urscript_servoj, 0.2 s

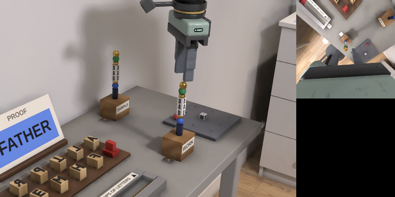R joints -12 13 11 105 -2 62 153, 467 166 201, 0 0 -100, 77 -64 -1, 40. Torso joints 448. Camera 11 1036 572, 48 -77 -41, -84 -55 5
servoj([-0.2024, 0.2323, 0.1930, 1.8304, -0.0435, 1.0841, 2.6742])
rq_move(162)
set_torso([0.448])

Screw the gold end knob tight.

servoj([-0.1978, 0.1762, 0.1921, 1.8073, -0.0278, 1.1613, 2.6608])
